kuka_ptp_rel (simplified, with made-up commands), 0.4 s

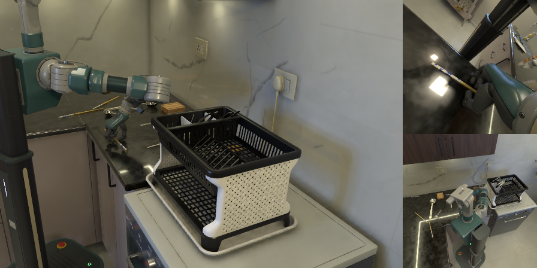R joints 81 54 -110 115 111 -75 -106, 311 -146 -2, 1 0 -100, -94 34 0, 9, tips 18 30 107, 18 64 108, 7 43 74, -10 40 66, -21 39 60. Torso joints 717. Base. Camera -766 -1356 761, 75 52 -41, 58 -81 4

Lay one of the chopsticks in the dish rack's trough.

PTP_REL {A1 -0.39, A2 -0.07, A3 0.19, A4 -0.29, A5 -0.16, A6 -0.04, A7 -0.16}
GRIP(8.8)
